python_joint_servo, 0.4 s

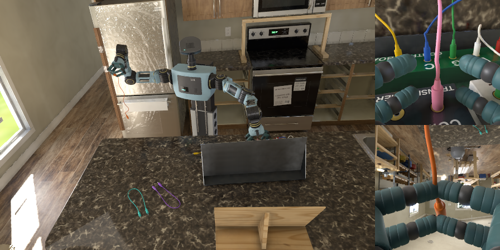R joints 79 68 -17 104 -95 99 103, 479 -364 485, 79 22 -58, -26 96 0, 0, tips 19 -4 108, 19 5 108, -19 4 105, -19 -6 105. L joints 82 61 -61 47 60 -106 -85, 482 613 170, -11 18 -98, -41 89 21, 36, tips 19 26 110, 19 -26 110, -19 -26 111, -19 26 111. Torso joints 764. Base. Camera 1768 862 1146, -74 -41 -54, -43 90 -8
right.servo_j([1.375, 1.191, -0.297, 1.817, -1.665, 1.728, 1.801])
right.gripper.move(0.000)
right.move_thumb(0.019, -0.004, 0.108)
right.move_index(0.019, 0.005, 0.108)
right.move_middle(-0.019, 0.004, 0.105)
right.move_ring(-0.019, -0.006, 0.105)
left.servo_j([1.427, 1.061, -1.069, 0.824, 1.049, -1.844, -1.482])
left.gripper.move(0.036)
left.move_thumb(0.019, 0.026, 0.110)
left.move_index(0.019, -0.026, 0.110)
left.move_middle(-0.019, -0.026, 0.111)
left.move_ring(-0.019, 0.026, 0.111)
torso.move(0.764)
base.move(0.000, 0.000, 0.000)

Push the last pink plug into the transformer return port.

right.gripper.move(0.001)
right.move_thumb(0.019, 0.008, 0.097)
right.move_index(0.019, -0.013, 0.090)
right.move_middle(-0.019, -0.009, 0.093)
right.move_ring(-0.019, 0.008, 0.093)
left.servo_j([1.429, 1.081, -1.063, 0.865, 1.056, -1.867, -1.466])
left.move_thumb(0.019, 0.027, 0.111)
left.move_middle(-0.019, -0.027, 0.111)
left.move_ring(-0.019, 0.027, 0.111)
